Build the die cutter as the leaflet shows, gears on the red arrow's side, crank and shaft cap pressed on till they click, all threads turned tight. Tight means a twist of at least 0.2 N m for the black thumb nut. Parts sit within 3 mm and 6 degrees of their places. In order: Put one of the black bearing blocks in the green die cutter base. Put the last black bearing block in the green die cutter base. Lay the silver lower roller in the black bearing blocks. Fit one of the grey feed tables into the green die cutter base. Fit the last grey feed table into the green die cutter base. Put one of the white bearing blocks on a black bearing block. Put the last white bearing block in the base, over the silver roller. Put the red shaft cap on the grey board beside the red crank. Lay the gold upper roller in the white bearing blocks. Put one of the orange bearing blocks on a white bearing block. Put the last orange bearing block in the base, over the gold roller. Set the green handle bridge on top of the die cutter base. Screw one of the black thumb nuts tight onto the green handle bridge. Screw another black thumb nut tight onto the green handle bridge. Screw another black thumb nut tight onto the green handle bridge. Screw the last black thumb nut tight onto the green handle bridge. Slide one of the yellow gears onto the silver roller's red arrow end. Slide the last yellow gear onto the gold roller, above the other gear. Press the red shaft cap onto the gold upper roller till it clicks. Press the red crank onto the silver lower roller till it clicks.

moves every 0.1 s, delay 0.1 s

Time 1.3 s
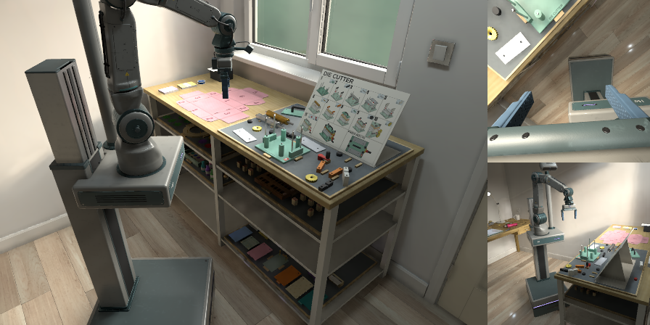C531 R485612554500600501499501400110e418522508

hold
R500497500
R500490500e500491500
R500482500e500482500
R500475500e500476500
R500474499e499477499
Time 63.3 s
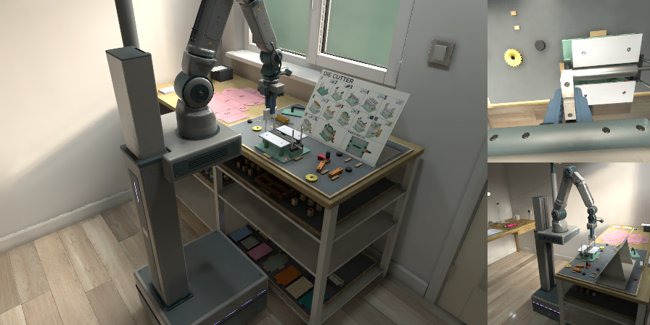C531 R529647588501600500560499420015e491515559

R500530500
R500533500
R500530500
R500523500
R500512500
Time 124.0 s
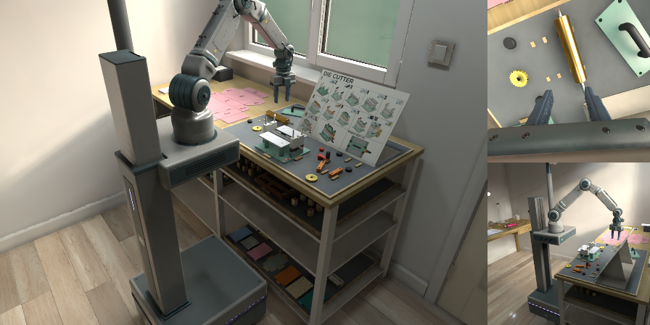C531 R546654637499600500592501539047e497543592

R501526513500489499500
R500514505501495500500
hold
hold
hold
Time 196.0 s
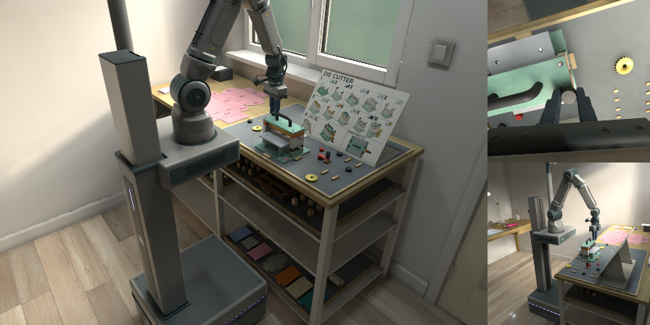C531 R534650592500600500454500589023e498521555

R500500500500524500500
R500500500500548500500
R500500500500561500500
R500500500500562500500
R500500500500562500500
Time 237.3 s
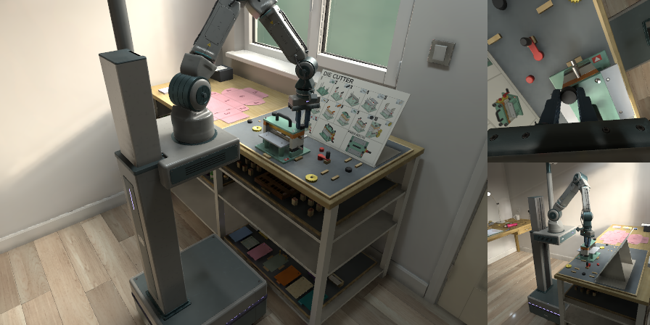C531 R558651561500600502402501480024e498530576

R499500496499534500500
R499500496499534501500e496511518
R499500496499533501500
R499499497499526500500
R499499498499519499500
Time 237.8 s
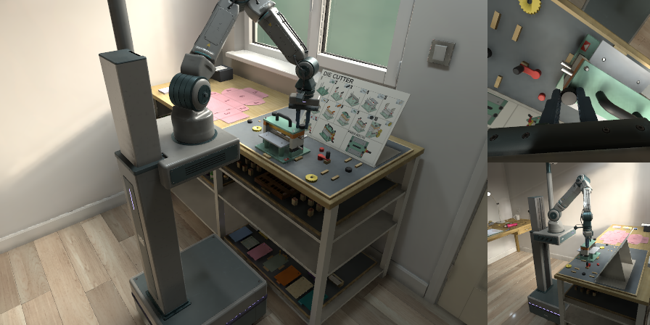C531 R558651560500600502406499534023e497534583

R500499498499514500500
R500500498500513500500
R500500498500513500500
R500500498500513500500
R500500499500496500500
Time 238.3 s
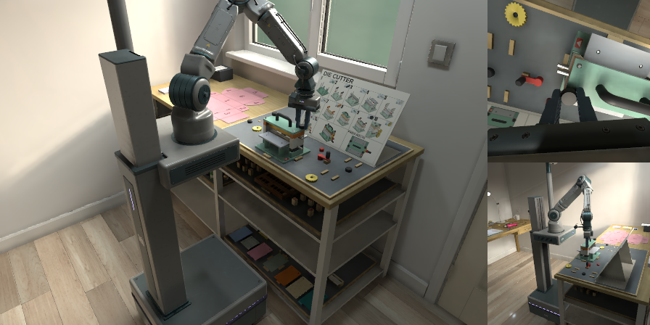C531 R558651560500600502415499553023e496536586

hold
hold
hold
hold
R500500499500512500500
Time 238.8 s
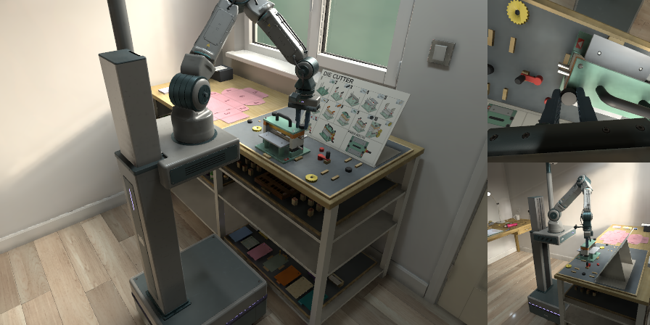C531 R558651560500600502412499547023e496536585

R500500499500522500500
R500500499500519500500
R500500499499510500500
hold
hold
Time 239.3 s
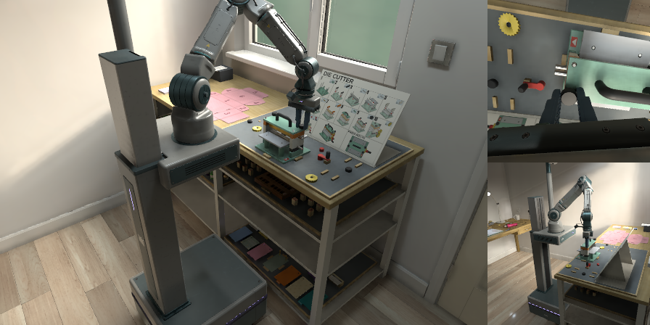C531 R558651560499600502423499563023e496537587

R500500500500502500511
hold
hold
R501499500
hold
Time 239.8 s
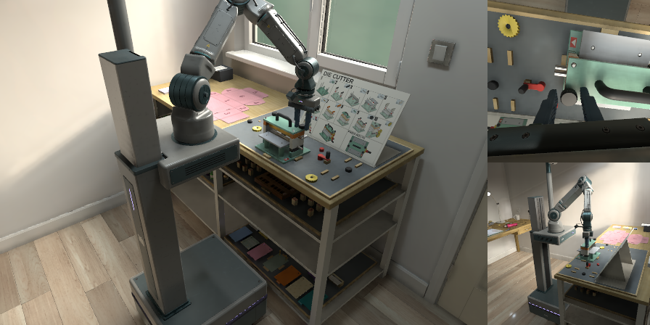C531 R558651560499600502424498565034e496537588

hold
hold
R500489500
R501479499500498499500
R508481495501486499500
R516491489500472500500
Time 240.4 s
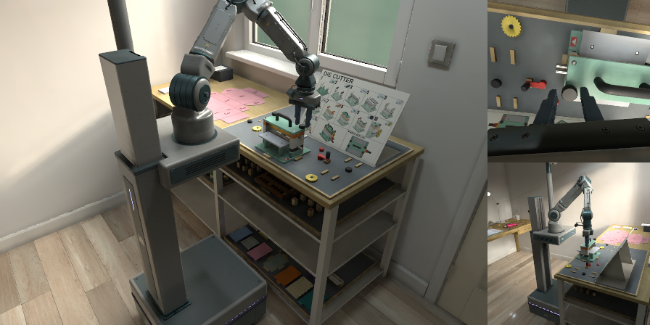C531 R558647560500600502423499564034e494535587

R523501486500462501500
R525505485500458501503
R524507484500456500500e527504482
R525508484500456500500
R525509484501456500500
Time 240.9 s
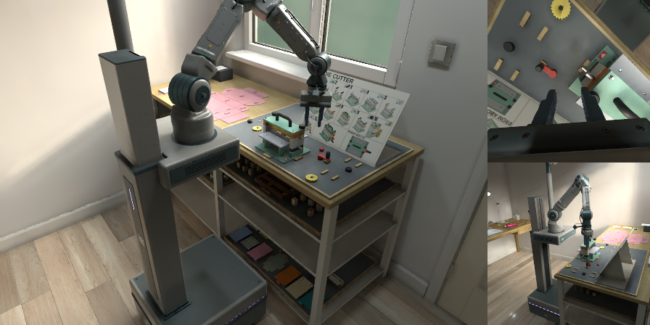C531 R568646553500600501400499507037e503534577

R525509484501457500500
R525508484501457500500
R524509485500456500500
R524510485500456499500
R524511484500457499503e522510480
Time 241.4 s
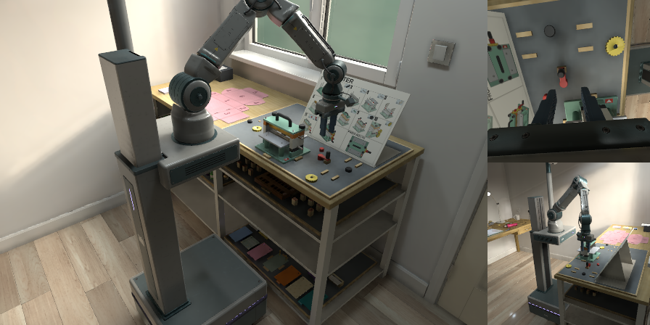C531 R580651544499600501423500436037e516537566

R525512484500457500500e523512480
R525514484500457500500e523514478
R525517484501457500500e523516476
R524519484501457500500
R522525487500461499500
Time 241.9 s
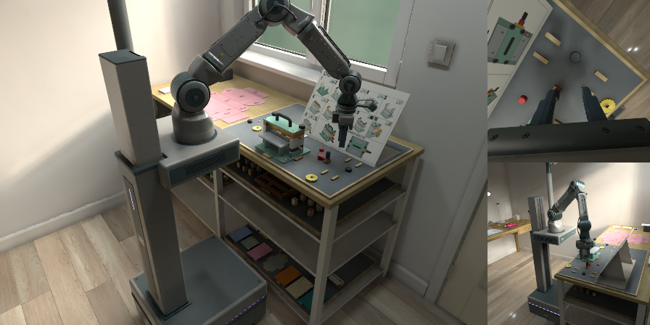C531 R593657535500600501489501401040e527544554

R519529489500467499500
R512528493500478500500
R506523495500488500500
R501514499
hold
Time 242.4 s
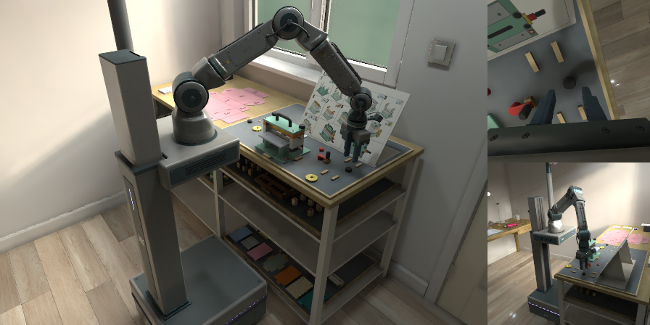C531 R601670530500600501537501407040e537554546

hold
hold
hold
R500508498
R499517497
R499523497
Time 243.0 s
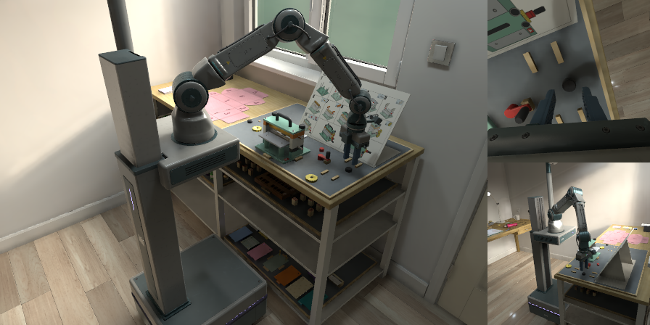C531 R601672530501600501538500407040e537555545

R500522498
R500516500
R499510501
hold
hold
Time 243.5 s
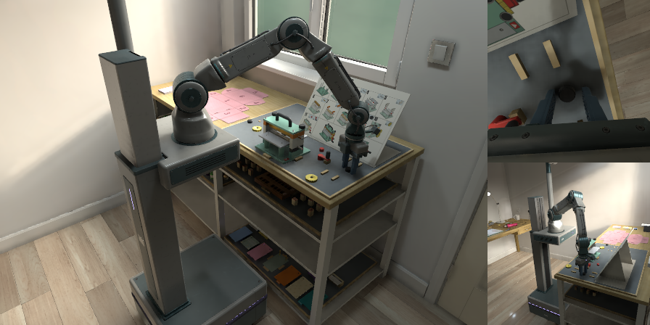C531 R600681529500600501538500407040e541561545

R500500500
R500500500500501500460
hold
hold
hold
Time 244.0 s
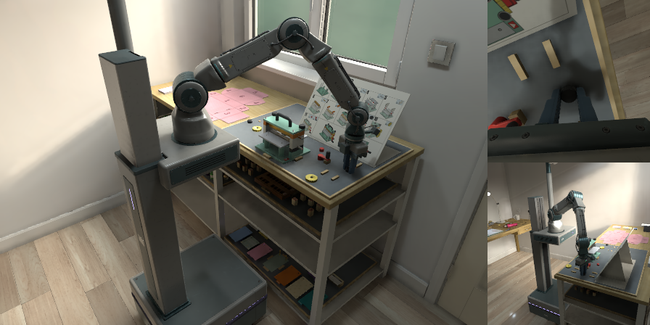C531 R600682529500600501537500407024e541561545

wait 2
R499490500500497500500
R496480501500493500500
R488475505500481500500
R479477509500468500500
R474479511500459500500
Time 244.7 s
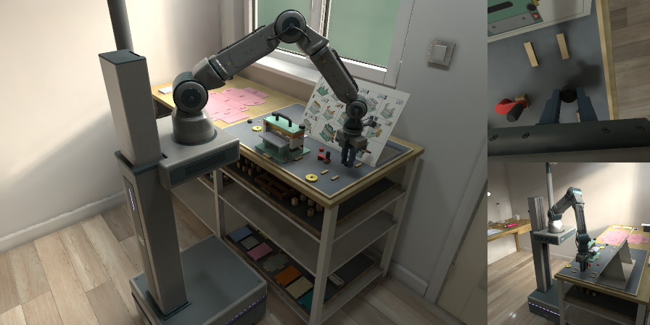C531 R597675530501600501553500415023e538555544

R472480511500457500500e481471492
R472480511500456500500e481472492
R472480511500456501500e480474491
R472481511500456501500e480475489
R472481511500456500500e480477489
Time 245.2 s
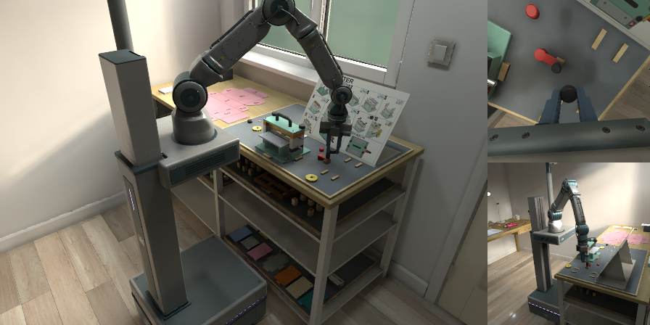C531 R583664537501600500597500476023e528540540

R473481512500456500500e479477489
R472481511500457500500e478479489
R472481511500457501500e478480489
R472480511500456501500e477481490
R473481512500456500500e477482490
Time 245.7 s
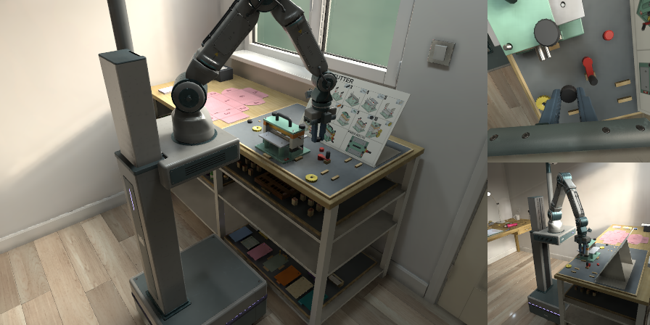C531 R569655543501600500587499550023e517529535

R473481511500456500500e477483490
R473482511500457500500e477484491
R473483511500457501500e477486492
R473487511500458501500e479488493
R475491510500460501500
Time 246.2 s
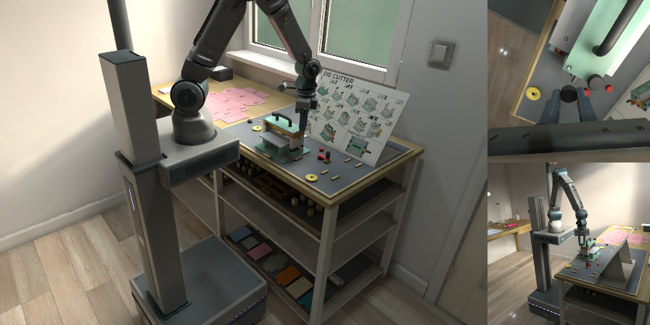C531 R556646549501600500527500596023e504520531

R480500508501470500500
R487507505501480500500
R494507502
R499503501500497500500
hold
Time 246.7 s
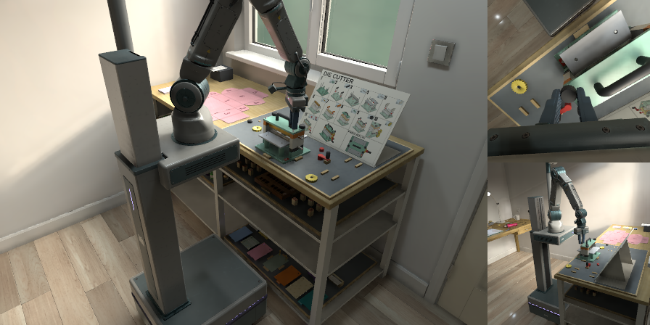C531 R548647552501600500488500599023e501518529

hold
R501502500
R501504500
R501505501499500501500
R501506501
R501506501
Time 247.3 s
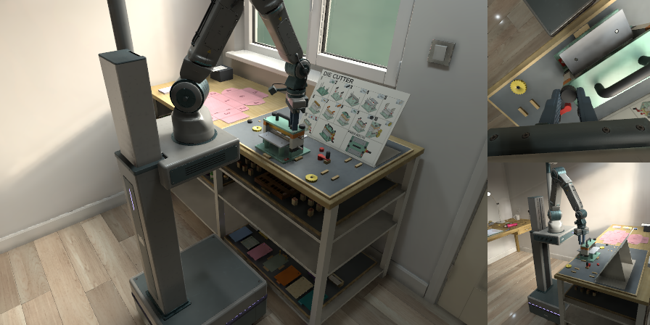C531 R549648552500600500488500599023e502519530

R500506500
R500498500
hold
hold
hold
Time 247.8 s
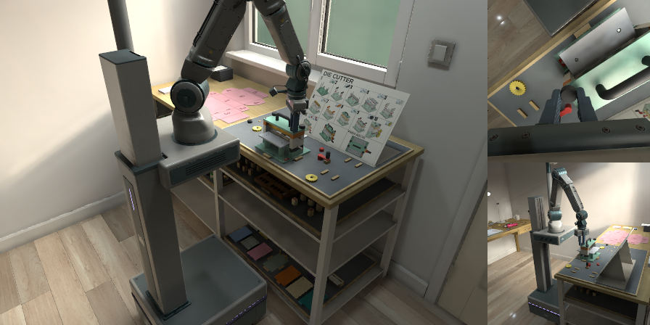C531 R549650552500600499488501599023e504520530

hold
hold
R500501500500509500500
R500502499500527500500
R499502499500542500500
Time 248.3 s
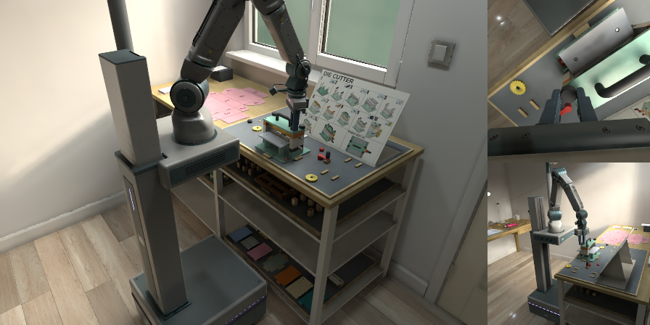C531 R549649552500600500492500600023e503520530

R500502500499549500500
R500501500499550500500
R500501500499550500500
R500501501500550499500
R500502501499550499500
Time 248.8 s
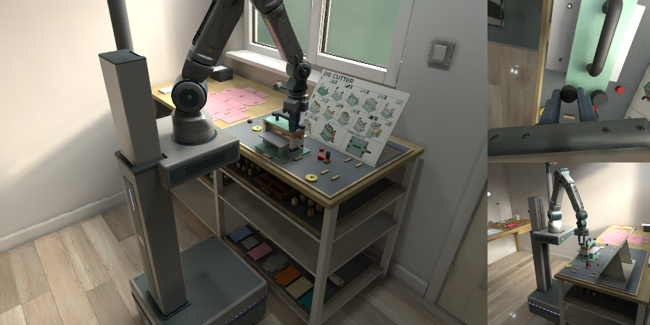C531 R549650552499600499567501574023e502519536

R500503501499550499500
R501502501500550500500
R501502501500550500500
R501502501500550499500
R502502501499550499500
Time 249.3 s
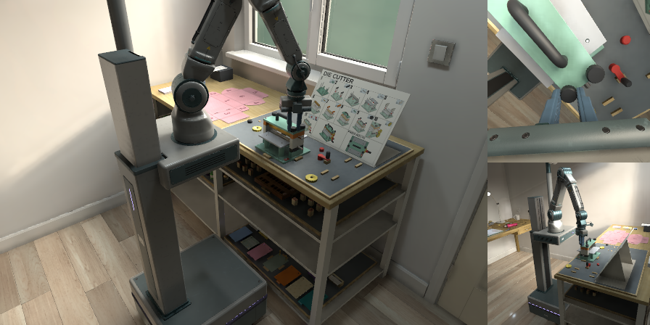C531 R549650552499600500600501496023e501519543

R502501500499550499500
R502501500499550499500
R502501500500550499500
R503501500499550498500
R503502500499550498500
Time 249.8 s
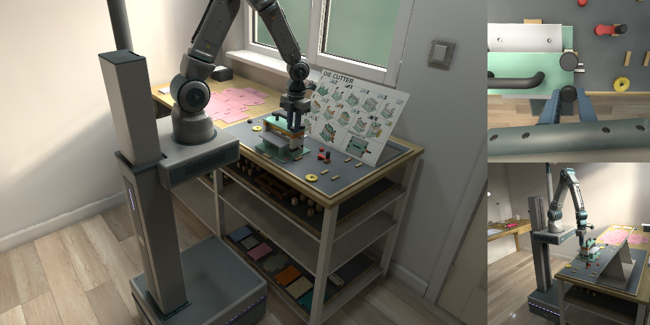C531 R548650552499600500561501421023e499520550

R503502499499550498500
R503501499499550498500
R503502498499550499500
R503501498499550499500
R503501497499551498500
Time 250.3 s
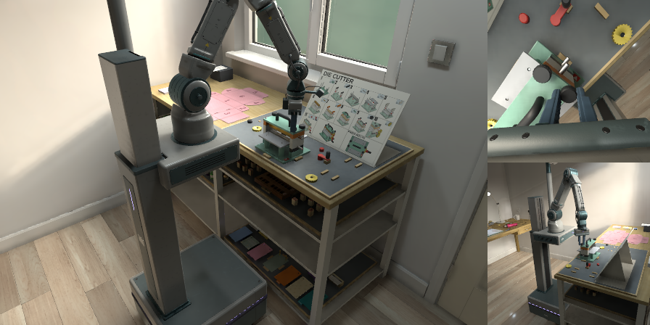C531 R548650553499600500478500402023e497521557

R503502497498551498500
R503502497498550499500
R503502496498550499500
R502501496498550499500
R502501496498550498500
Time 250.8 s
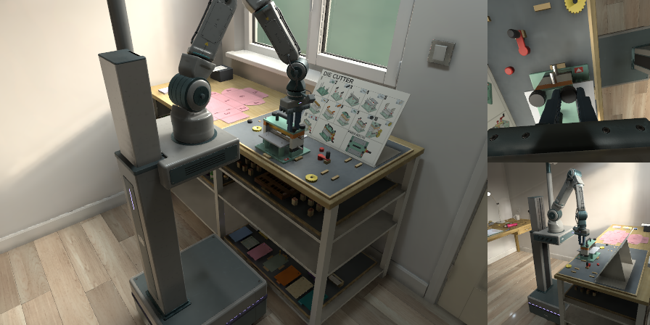C531 R548650553499600500411499455023e496523565

R502502496499550498500
R502502496499550498500
R501502496499551499500
R501502495498551499500
R501501495498550499500
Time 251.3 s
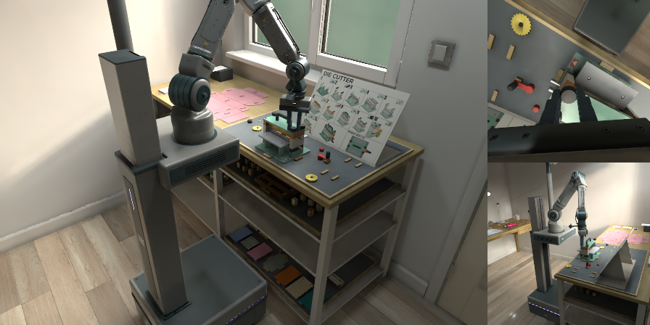C531 R549650553499600501408499540023e494527575

R501502495498550499500
R501502495498550499500
R501502495498550498500
R500501495498550498500
R500502495498551499500
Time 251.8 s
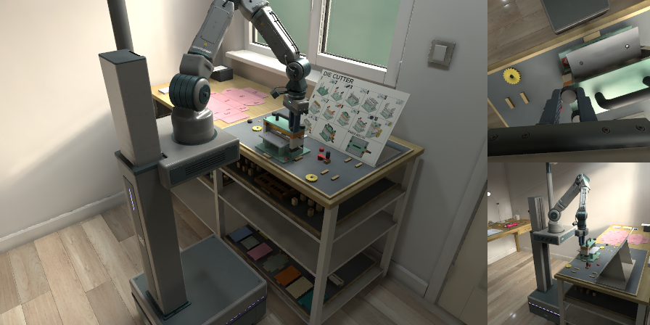C531 R549650553499600501472499596023e492533586

R500502496498551499500
R500502496497543499500
R500502496498525500500
hold
hold
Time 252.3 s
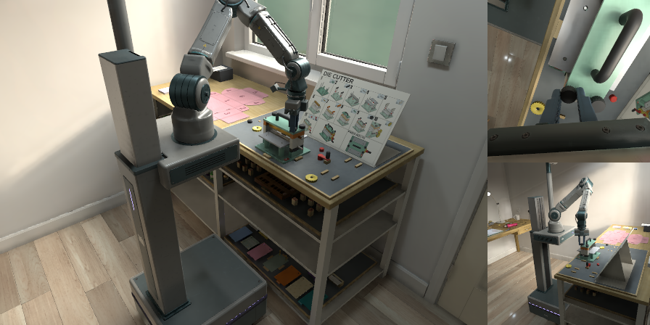C531 R549650553500600501544499590023e491540594

R500500499500500500500
hold
hold
hold
R500500500500500500500
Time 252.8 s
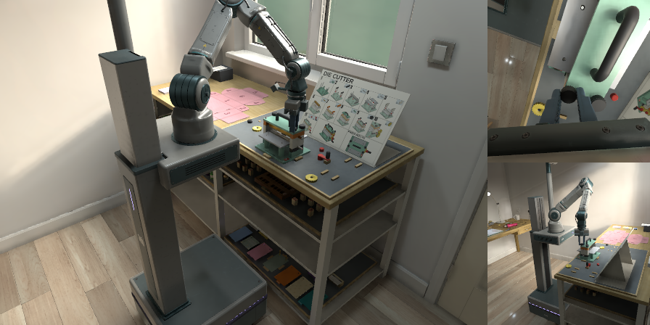C531 R549650553500600501546499589023e490540594

hold
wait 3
R500501498499475501511
R500501497499450501500
R500501497500437501500
R499500498501437501500
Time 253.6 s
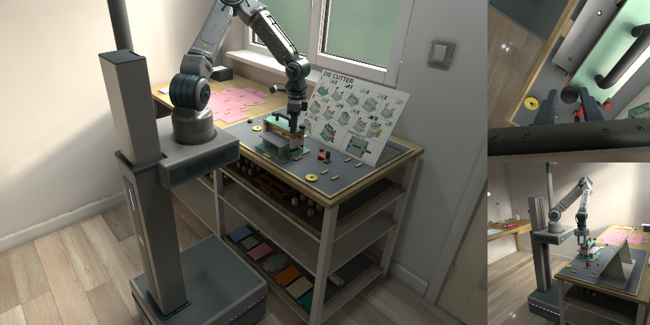C531 R549651553500600500515500599034e491538591

R499500500501437501500
R500500500500437501500
R500500500500437501500
R499500500501437501500
R499500500501437501500e505489476
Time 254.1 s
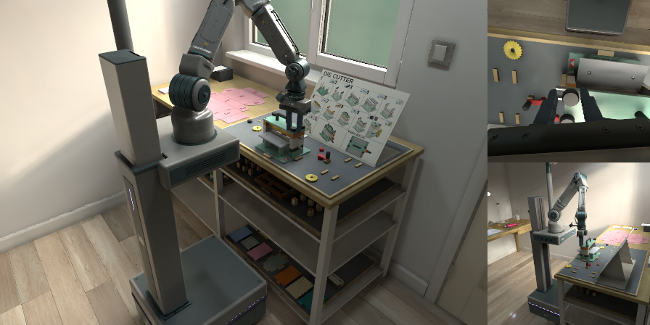C531 R549651552500600500418500558034e493528577

R500500500500437501500
R500500501500438501500
R500499500500438501500
R500499499500438501500
R500500500500437501500
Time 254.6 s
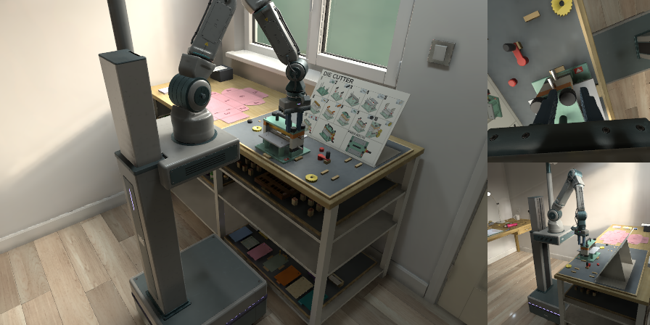C531 R548650552500600500411500453034e496523565

R500501500500437502500
R500500500500437502500
R500500500501438501500
R500500500501438501500
R500500500500438501500
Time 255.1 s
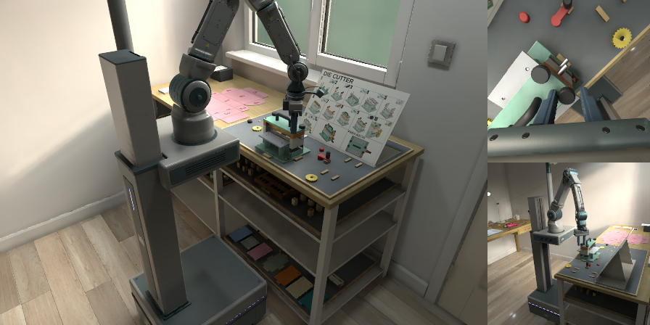C531 R548650552500600500502500400034e498520554

R500500500500437501500
R500500500500437501500e504498486
R500500499500437501500
R500500500500438501500
R500500500501438501500
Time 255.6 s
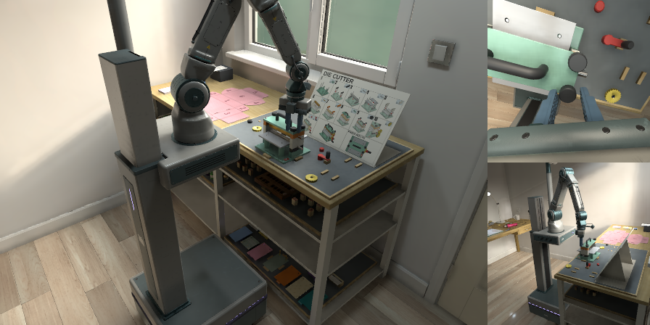C531 R548650552500600499590500456034e500519546

R500499500501438501500
R500499500500437501500
R500500500500437501500
R500500500500437501500
R500500500501438501500e504501486
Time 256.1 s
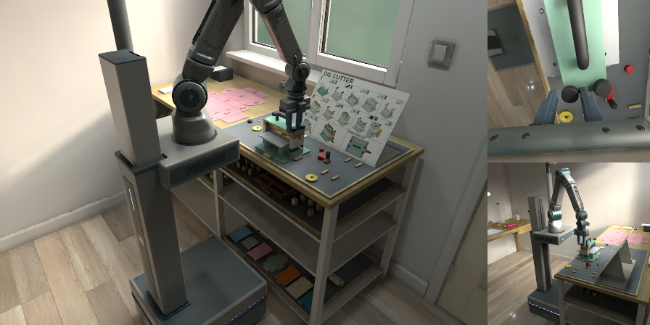C531 R548650552500600498580501560034e502519537

R500500500501438501500
R500500500500437501500
R501500500500441501466
R500500500501462500500
R500500499500485500500
